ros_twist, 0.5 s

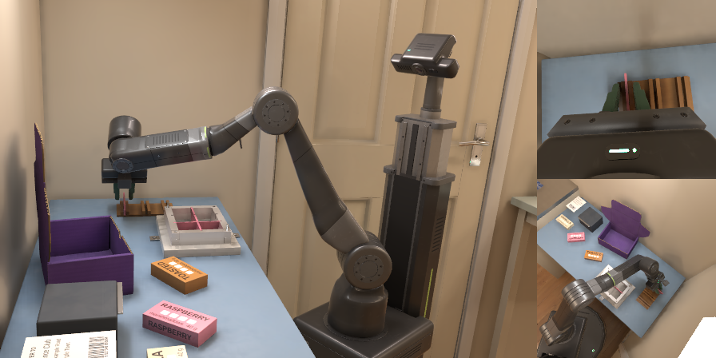R 407 -547 40, -27 -48 -83, -87 49 0, 24. Base. Camera 1125 685 487, -69 -67 -26, -71 70 7

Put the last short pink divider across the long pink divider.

twist: {linear: {x: -0.001, y: 0.000, z: -0.006}, angular: {x: 0.00, y: 0.00, z: 0.00}}
gripper: {position: 0.000}
cmd_vel: {linear: {x: 0.000, y: 0.000}, angular: {z: 0.000}}
